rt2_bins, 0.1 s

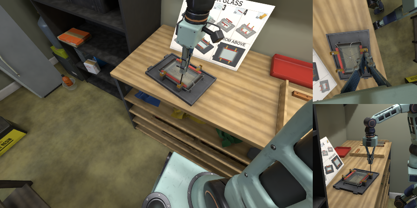R 378 273 1031, 0 0 -100, -100 7 0, 4. Base. Head 30 58. Camera -21 170 1392, 46 27 -85, 51 -86 0

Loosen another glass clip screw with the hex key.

0 128 128 126 128 128 128 255 128 128 128 128 128
